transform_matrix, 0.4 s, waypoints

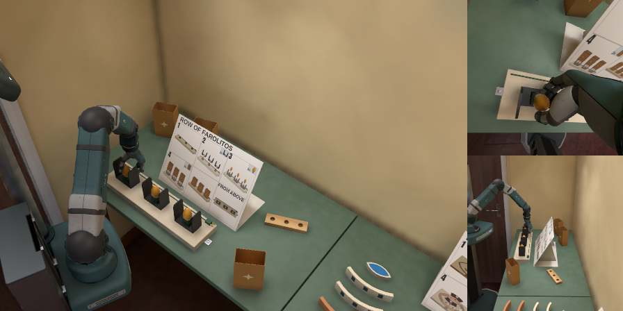R 301 465 90, -59 10 -80, 79 -13 -60, 37, tips 11 24 124, 25 76 126, 6 74 124. Base. Camera 42 -846 1451, 35 61 -70, 88 -48 2
matrix: 0.158 0.789 -0.594 0.301 0.987 -0.126 0.096 0.465 0.001 -0.602 -0.799 0.090; gripper: 0.037; thumb: 0.011 0.024 0.124; index: 0.025 0.076 0.126; middle: 0.006 0.074 0.124
base: 0.000 0.000 0.000

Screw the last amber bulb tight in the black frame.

matrix: -0.638 0.615 -0.464 0.302 0.770 0.507 -0.387 0.469 -0.003 -0.604 -0.797 0.090; gripper: 0.036; thumb: 0.010 0.024 0.124
